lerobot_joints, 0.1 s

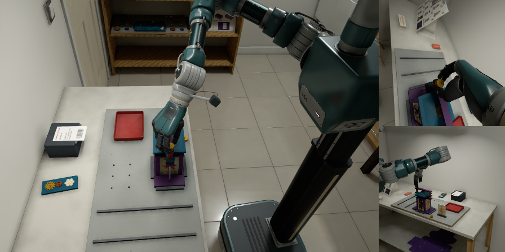R joints 110 40 -124 115 67 -34 46, 509 -25 234, -1 0 -100, 73 68 -1, 25, tips 14 27 124, 23 67 125, 7 68 126, -10 41 63, -21 39 57. Torso joints 785. Base. Camera 609 552 916, -18 -68 -71, -98 20 6
{"j1.pos": 109.6, "j2.pos": 39.6, "j3.pos": -124.3, "j4.pos": 114.8, "j5.pos": 67.2, "j6.pos": -34.2, "j7.pos": 46.0, "grip.pos": 26, "thumb_x.pos": 14.3, "thumb_y.pos": 27.1, "thumb_z.pos": 123.8, "index_x.pos": 23.4, "index_y.pos": 66.9, "index_z.pos": 125.2, "middle_x.pos": 6.7, "middle_y.pos": 67.6, "middle_z.pos": 125.6, "ring_x.pos": -9.8, "ring_y.pos": 41.4, "ring_z.pos": 63.1, "little_x.pos": -21.5, "little_y.pos": 38.8, "little_z.pos": 57.3, "t1.pos": 785.2, "forward.pos": 0.0, "left.pos": 0.0, "turn_left.pos": 0.0}

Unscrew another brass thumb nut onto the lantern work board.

{"j1.pos": 106.2, "j2.pos": 38.2, "j3.pos": -119.4, "j4.pos": 118.5, "j5.pos": 53.7, "j6.pos": -49.7, "j7.pos": 73.3, "grip.pos": 26, "thumb_x.pos": 14.6, "thumb_y.pos": 27.5, "thumb_z.pos": 123.8, "index_x.pos": 23.4, "index_y.pos": 66.8, "index_z.pos": 125.1, "middle_x.pos": 6.5, "middle_y.pos": 66.6, "middle_z.pos": 125.5, "ring_x.pos": -9.8, "ring_y.pos": 40.4, "ring_z.pos": 64.1, "little_x.pos": -21.3, "little_y.pos": 38.9, "little_z.pos": 58.9, "t1.pos": 785.2, "forward.pos": 0.0, "left.pos": 0.0, "turn_left.pos": 0.0}
